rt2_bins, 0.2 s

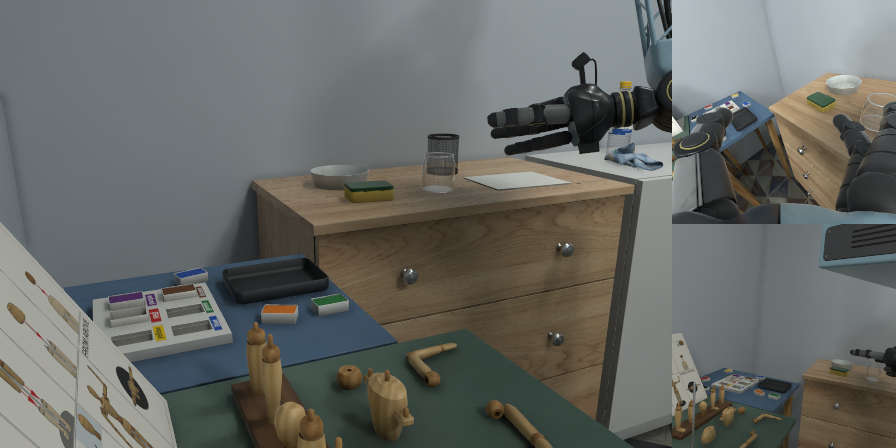R 338 -354 233, 97 -17 -16, -20 -95 -25, 140, tips 0 -83 176, 30 125 157, 0 80 179, -30 125 157. Base. Camera 540 679 349, 9 -96 -28, -100 -9 -1

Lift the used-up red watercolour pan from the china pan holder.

0 150 142 133 123 155 147 48 128 132 127 128 128 128 128 123 127 128 128 128 128 128 128
